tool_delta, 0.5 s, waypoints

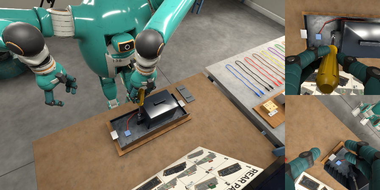R -252 447 281, 0 100 0, 30 0 95, 40, tips 0 -29 145, 12 28 147, -12 28 146. L 22 463 302, -4 100 -3, 89 5 46, 12, tips 0 13 143, 12 -12 145, -12 -19 146. Base. Camera 742, 5 83 55, 100 -6 0

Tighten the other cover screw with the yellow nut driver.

R500500500500500500499t500500500i500500500m500500500 L500501507500501516488t500478488i500513495m500526488 B500500500
